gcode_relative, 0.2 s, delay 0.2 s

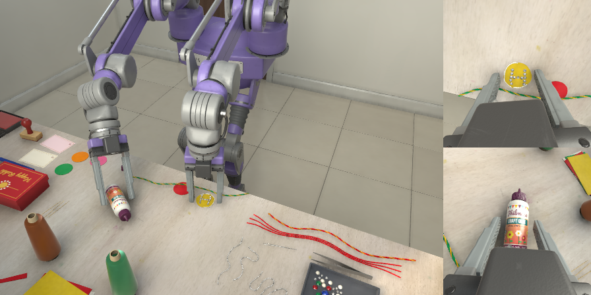R 784 119 27, 49 45 -75, 81 -55 20, 51. L 685 292 12, 0 0 -100, 38 -92 0, 53. Camera 1184 557 598, -72 -33 -61, -42 91 1

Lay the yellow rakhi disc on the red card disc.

T1 G91 G1 X0.0 Y0.1 Z0.0
T2 G91 G1 X0.0 Y0.1 Z0.0
